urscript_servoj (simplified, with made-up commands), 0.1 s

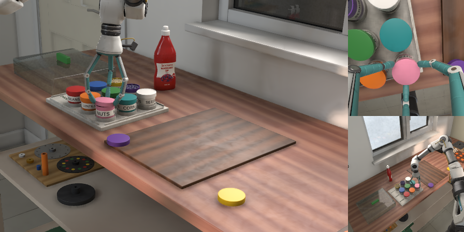R joints -20 123 -18 105 -56 53 -2, 361 -454 1010, -11 8 -99, -99 -6 11, 61, tips 0 -36 199, 31 18 199, -33 19 199. Torso joints 459. Base. Camera -1226 -797 1603, 93 7 -37, 9 -100 2
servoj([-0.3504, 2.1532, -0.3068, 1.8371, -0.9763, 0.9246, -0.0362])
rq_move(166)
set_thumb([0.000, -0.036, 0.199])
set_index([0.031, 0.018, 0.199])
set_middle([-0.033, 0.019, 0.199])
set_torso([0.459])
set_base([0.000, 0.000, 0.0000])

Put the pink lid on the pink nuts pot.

servoj([-0.3210, 2.1740, -0.3447, 1.8969, -1.0359, 0.8419, 0.0256])
rq_move(188)
set_thumb([0.000, -0.028, 0.198])
set_index([0.021, 0.013, 0.198])
set_middle([-0.022, 0.013, 0.197])
set_base([0.000, 0.000, -0.0002])
